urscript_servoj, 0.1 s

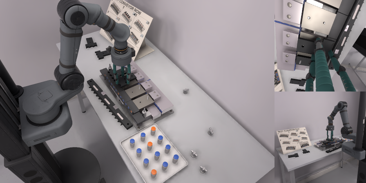R joints -23 13 9 127 -13 51 18, 468 106 925, 0 0 -100, -38 -93 0, 52. Torso joints 709. Base. Camera 209 -660 1746, 27 60 -75, 92 -40 1
servoj([-0.3968, 0.2279, 0.1598, 2.2187, -0.2316, 0.8877, 0.3213])
rq_move(152)
set_torso([0.709])
set_base([0.000, 0.000, 0.0000])

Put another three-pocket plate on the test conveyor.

servoj([-0.3974, 0.2289, 0.1610, 2.2216, -0.2295, 0.8797, 0.3226])
rq_move(170)
